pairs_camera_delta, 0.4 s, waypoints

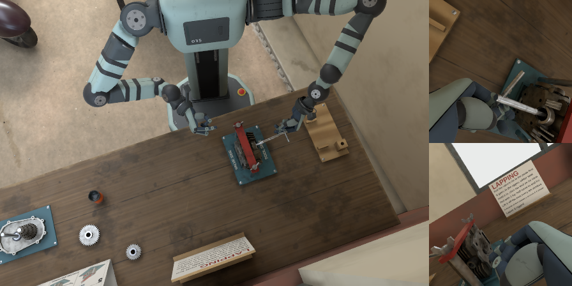R -1 -57 1315, 98 19 9, -16 94 -29, 0, tips 17 37 67, 15 40 104, 5 37 62, -8 34 55. L 217 -43 1286, -91 37 20, -38 -52 -77, 0, tips 12 -52 97, 18 -35 102, 4 -24 94, -9 -37 47. Base. Camera 1335, -2 -31 -95

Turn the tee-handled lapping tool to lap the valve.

R: position x=+2 y=+0 z=+0 rotation rx=-0.1 ry=-0.7 rz=+0.1 thumb thumb_x=+0 thumb_y=+0 thumb_z=+0 index index_x=+0 index_y=-1 index_z=+0 middle middle_x=+0 middle_y=+0 middle_z=+0 ring ring_x=+0 ring_y=+0 ring_z=+0 | L: position x=+14 y=+14 z=+10 rotation rx=-45.6 ry=+19.3 rz=+9.0 thumb thumb_x=+7 thumb_y=-20 thumb_z=-15 index index_x=-4 index_y=+14 index_z=-8 middle middle_x=-1 middle_y=+1 middle_z=-1 ring ring_x=+0 ring_y=+0 ring_z=+0 | base forward=+0 left=+0 turn_left=+0.0
